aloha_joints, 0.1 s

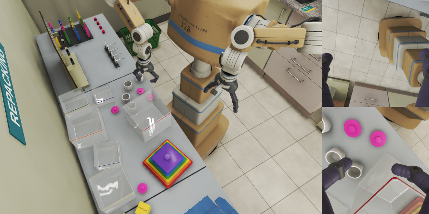R joints 111 6 -123 108 -55 11 74, 341 -118 978, 0 0 -100, -42 91 0, 56, tips 0 -43 144, 0 30 131. L joints 145 44 -123 128 -73 34 -101, 303 297 1149, 0 -1 -100, 0 -100 1, 126, tips 0 75 146, 0 -74 147. Torso joints 587. Base. Camera 848 513 1925, -38 -40 -83, -68 73 -4
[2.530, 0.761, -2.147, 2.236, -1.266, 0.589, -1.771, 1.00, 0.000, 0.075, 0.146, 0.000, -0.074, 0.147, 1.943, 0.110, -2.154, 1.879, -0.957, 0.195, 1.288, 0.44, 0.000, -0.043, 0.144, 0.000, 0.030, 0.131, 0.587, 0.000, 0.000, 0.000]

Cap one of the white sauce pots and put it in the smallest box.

[2.532, 0.761, -2.151, 2.234, -1.274, 0.593, -1.779, 1.00, 0.000, 0.075, 0.146, 0.000, -0.074, 0.147, 1.807, 0.065, -2.214, 1.815, -0.907, 0.080, 1.208, 0.33, 0.000, -0.033, 0.132, 0.000, 0.024, 0.130, 0.587, 0.000, 0.000, 0.000]
